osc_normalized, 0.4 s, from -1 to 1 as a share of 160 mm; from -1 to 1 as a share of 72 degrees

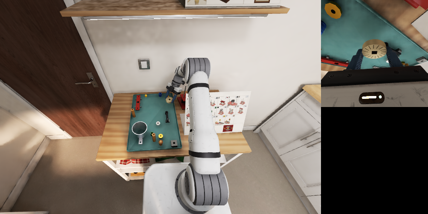R 659 51 953, -29 33 -90, -74 -67 0, 56. Base. Head -2 50. Camera 2 147 1638, 65 -2 -76, -4 -100 0

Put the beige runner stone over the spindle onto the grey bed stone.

[0.008, -0.150, 0.375, 0.006, 0.005, -0.222, 0.15, 0.000, 0.000, 0.000, 0.000, 0.000]
